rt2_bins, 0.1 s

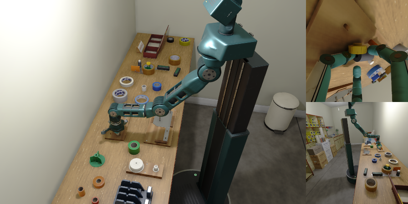R 491 -271 33, -15 -59 -79, -19 -77 61, 36, tips 0 -13 153, 29 17 153, -29 17 153. Base. Camera 620 936 1290, -21 -72 -66, -96 27 1

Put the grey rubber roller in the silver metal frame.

0 128 128 126 128 128 128 187 128 128 128 128 128 128 128 128 128 128 128 128
